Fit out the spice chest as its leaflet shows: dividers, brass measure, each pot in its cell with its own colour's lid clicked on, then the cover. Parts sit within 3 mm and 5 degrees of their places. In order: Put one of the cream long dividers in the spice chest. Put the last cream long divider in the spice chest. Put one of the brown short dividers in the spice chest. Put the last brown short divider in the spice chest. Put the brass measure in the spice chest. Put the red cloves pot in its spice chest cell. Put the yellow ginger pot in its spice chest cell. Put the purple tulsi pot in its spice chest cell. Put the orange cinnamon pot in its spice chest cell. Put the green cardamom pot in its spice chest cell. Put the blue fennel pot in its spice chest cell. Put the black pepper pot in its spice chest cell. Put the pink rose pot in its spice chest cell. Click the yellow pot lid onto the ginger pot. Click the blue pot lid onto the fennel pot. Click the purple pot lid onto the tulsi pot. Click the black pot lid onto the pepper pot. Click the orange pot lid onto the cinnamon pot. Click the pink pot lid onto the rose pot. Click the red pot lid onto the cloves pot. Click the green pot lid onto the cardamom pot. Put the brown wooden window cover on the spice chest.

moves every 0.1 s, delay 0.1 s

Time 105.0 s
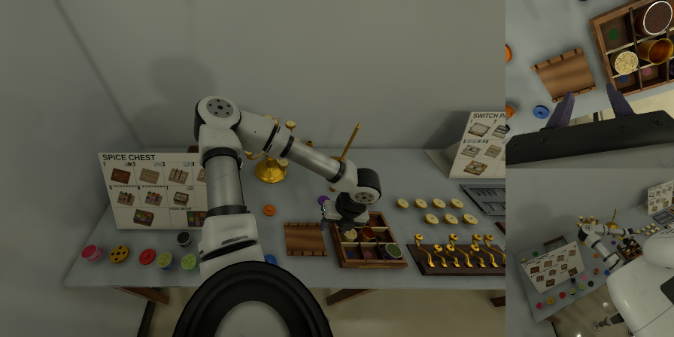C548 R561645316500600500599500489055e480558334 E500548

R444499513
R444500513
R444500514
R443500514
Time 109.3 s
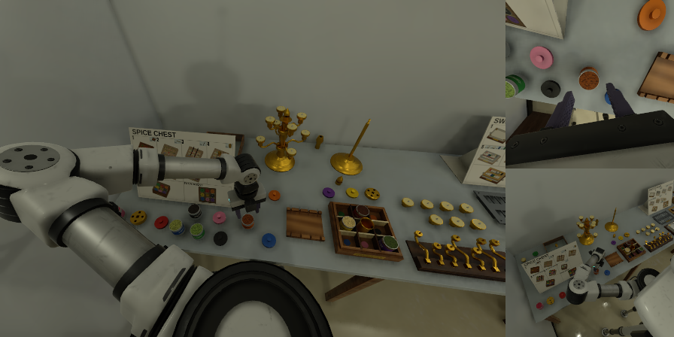C548 R494649332500600500593500537055e424552290 E500548

R500503501500482500500
R500506500500486500500
R500508499500490500500
R500506500
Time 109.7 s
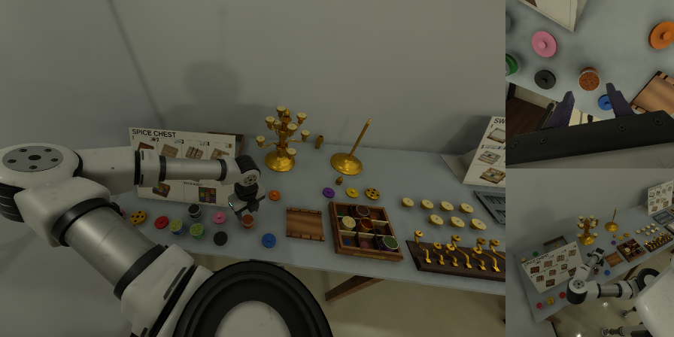C548 R494651331500600500581500559055e424554291 E500548

hold
hold
hold
R499506501
R499513501
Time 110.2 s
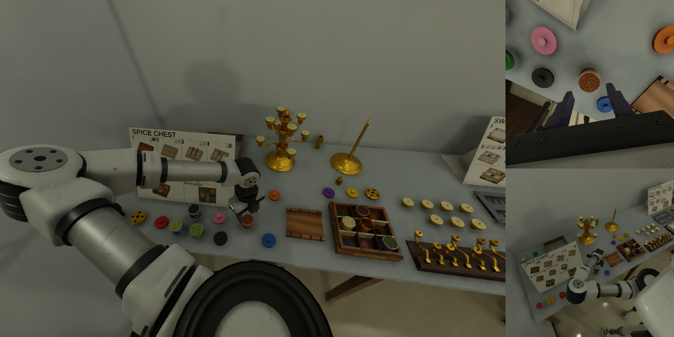C548 R494652331500600500578500562055e424554292 E500548

R499522501
R499526501500500501500
R500524501
R501518500
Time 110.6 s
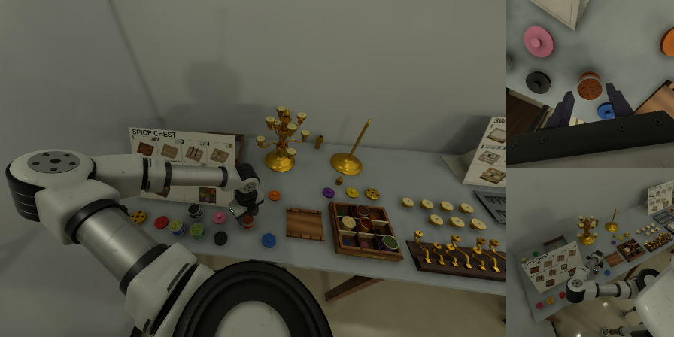C548 R493660332500600500578500562055e424559294 E500548

R500510500
hold
hold
hold
